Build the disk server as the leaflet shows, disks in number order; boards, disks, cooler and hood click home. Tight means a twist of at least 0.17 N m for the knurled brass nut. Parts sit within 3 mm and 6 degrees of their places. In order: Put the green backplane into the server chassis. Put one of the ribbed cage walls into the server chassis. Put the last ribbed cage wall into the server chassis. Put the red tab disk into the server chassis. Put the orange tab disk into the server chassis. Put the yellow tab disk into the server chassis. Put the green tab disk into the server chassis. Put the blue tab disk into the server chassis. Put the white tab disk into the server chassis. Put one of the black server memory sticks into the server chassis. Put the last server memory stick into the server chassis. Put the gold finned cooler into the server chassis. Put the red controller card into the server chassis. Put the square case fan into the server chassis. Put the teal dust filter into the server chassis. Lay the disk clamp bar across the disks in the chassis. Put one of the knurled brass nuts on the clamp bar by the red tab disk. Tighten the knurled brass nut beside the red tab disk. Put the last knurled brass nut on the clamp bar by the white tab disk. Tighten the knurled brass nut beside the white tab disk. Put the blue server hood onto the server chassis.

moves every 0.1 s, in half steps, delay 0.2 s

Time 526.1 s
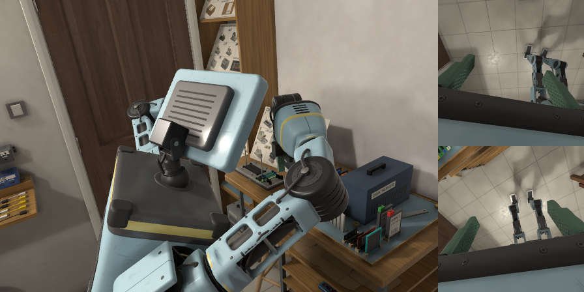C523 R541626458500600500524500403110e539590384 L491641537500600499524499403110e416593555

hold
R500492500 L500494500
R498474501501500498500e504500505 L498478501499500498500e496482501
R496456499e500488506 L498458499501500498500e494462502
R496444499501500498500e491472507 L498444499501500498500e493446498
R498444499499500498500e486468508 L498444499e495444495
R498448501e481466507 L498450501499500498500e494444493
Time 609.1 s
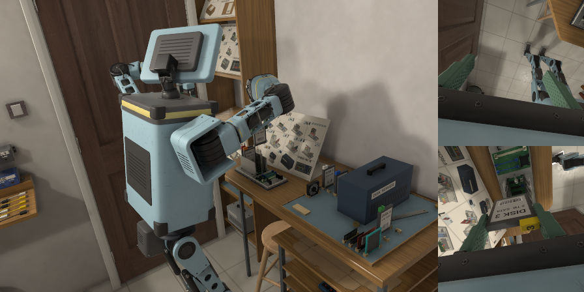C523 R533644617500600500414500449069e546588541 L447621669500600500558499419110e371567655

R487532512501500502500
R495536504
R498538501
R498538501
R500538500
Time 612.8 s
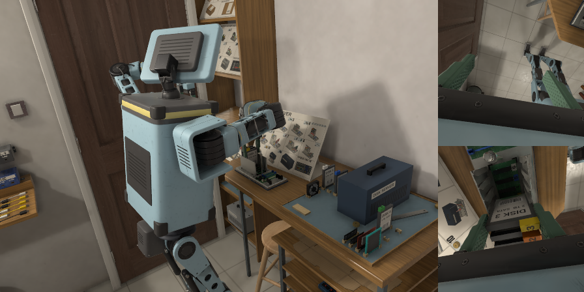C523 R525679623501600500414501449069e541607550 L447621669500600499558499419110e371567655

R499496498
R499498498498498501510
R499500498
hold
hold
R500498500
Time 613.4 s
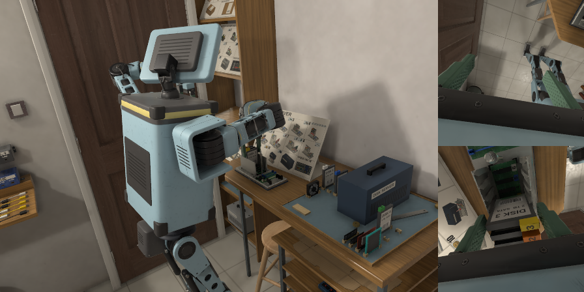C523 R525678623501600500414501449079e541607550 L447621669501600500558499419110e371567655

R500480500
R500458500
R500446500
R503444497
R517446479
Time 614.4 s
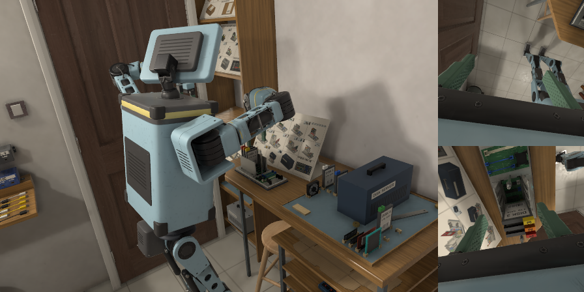C523 R534660610501600500414500449079e551595536 L447621669500600499558499419110e371567655

R562498415
R562498415498502501503
R563498414
R563498414500500500500e521494409
R562500415
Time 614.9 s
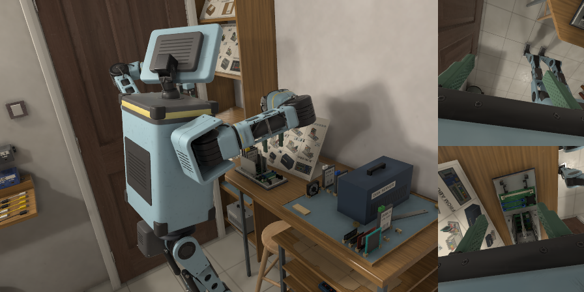C523 R551660586500600500414500449079e563594511 L447621669501600499558499419110e371567655

R562498415
R561500413
R562498415
R562498417
R562498415e491502424
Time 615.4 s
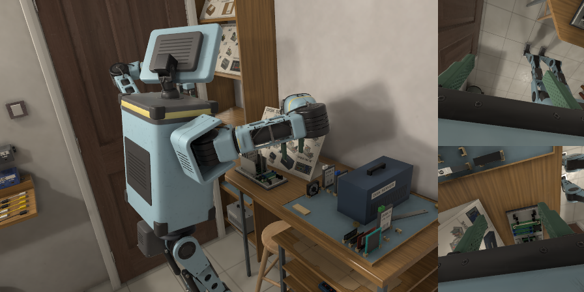C523 R567659565500600500414500449082e565594491 L447621669501600499558499419110e371567655

R562498415e488500427
R562498415
R562500415
R562498415
R562498415
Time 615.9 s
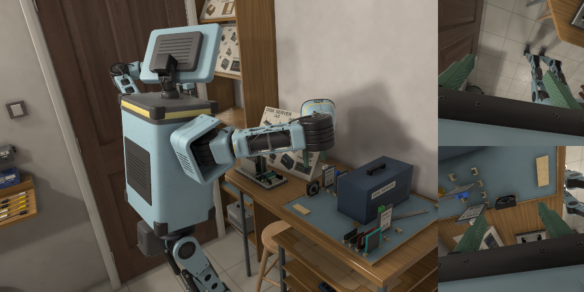C523 R585659539500600500414500449082e562597466 L447621669501600499558499419110e371567655

R562498415
R562498417
R563498414e484502465
R563498414e486500471
R562498415e487504475
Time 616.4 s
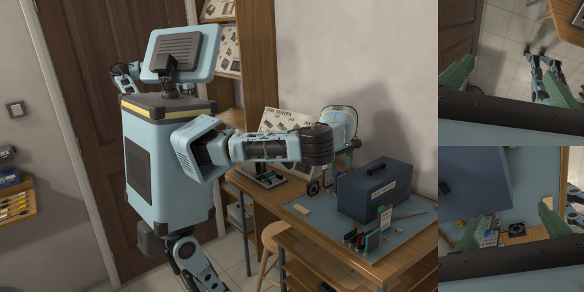C523 R602658515500600500414500449082e557599453 L447621669501600499558499419110e371567655

R562498415e491504484
R562498415
R559500420
R554504425
R541518445
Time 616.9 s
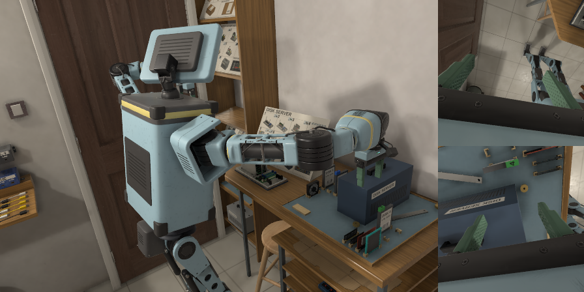C523 R619658492500600500414500449082e555600449 L447621669501600499558499419110e371567655

R526534466
R512544484
R503544497
R501528502
hold
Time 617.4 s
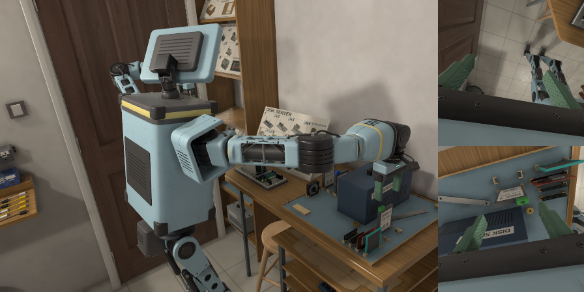C523 R626666483500600500414500449082e556603451 L447621669500600499558499419110e371567655

hold
R501520502
R501540502
R500548500
R500546500
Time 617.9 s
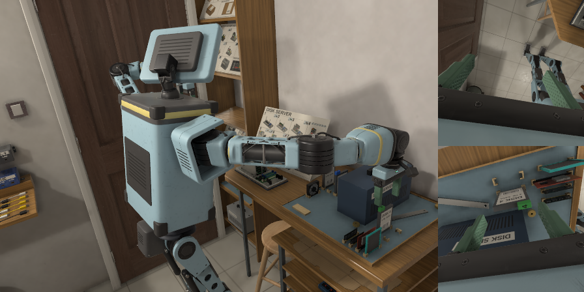C523 R626672484500600500414500449082e557605452 L447621669500600499558499419110e371567655

R500546500
R500542500
R500532500
R500522500
hold
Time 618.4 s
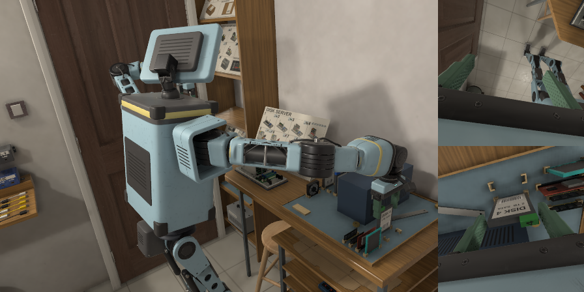C523 R626683484500600500414500449082e558609453 L447621669500600499558499419110e371567655

R500502500
R500500500500500500460
R500500500500500500460
R500500500500500500460
R500500500500500500490
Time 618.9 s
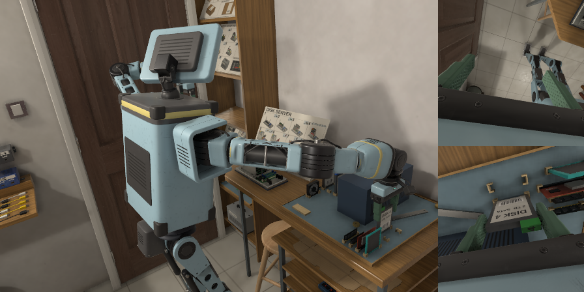C523 R626685484500600500414500449070e558610454 L447621669501600499558499419110e371567655

R500498500500500500490
R500490500500500500490
R500480500e499486498
R500468500
R501460502
R500458500
